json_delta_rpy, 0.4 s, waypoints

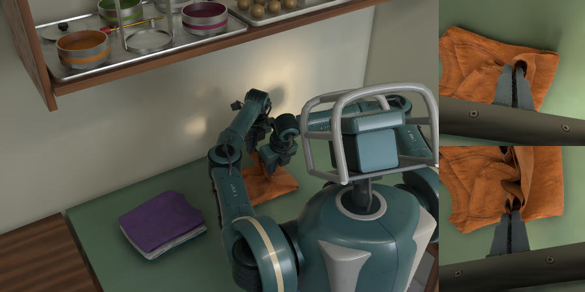R 495 -41 113, 32 4 -95, 14 -99 1, 3. L 616 -28 114, 18 2 -98, 14 -99 0, 3. Base. Camera -548 514 1075, 75 -28 -59, -38 -93 -4

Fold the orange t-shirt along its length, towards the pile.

{"right": {"position": {"x": -1.8, "y": 20.8, "z": -6.3}, "rotation": {"roll": -3.5, "pitch": -0.6, "yaw": 0.1}, "grip": 0.00}, "left": {"position": {"x": -1.6, "y": 21.2, "z": -6.8}, "rotation": {"roll": -3.5, "pitch": -0.5, "yaw": 0.0}, "grip": 0.05}}
